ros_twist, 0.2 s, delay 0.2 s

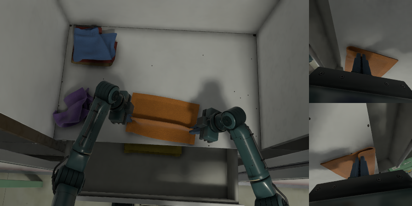R 447 -133 812, -6 50 -86, -98 14 15, 3. L 481 110 816, -18 -27 -94, 98 -13 -15, 3. Base. Camera 237 15 1916, 27 0 -96, 5 -100 1

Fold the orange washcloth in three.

right_twist: {linear: {x: 0.000, y: 0.000, z: 0.000}, angular: {x: 0.00, y: 0.00, z: 0.00}}
right_gripper: {position: 0.000}
left_twist: {linear: {x: 0.000, y: 0.000, z: 0.000}, angular: {x: 0.00, y: 0.00, z: 0.00}}
left_gripper: {position: 0.000}
cmd_vel: {linear: {x: 0.000, y: 0.000}, angular: {z: 0.00}}
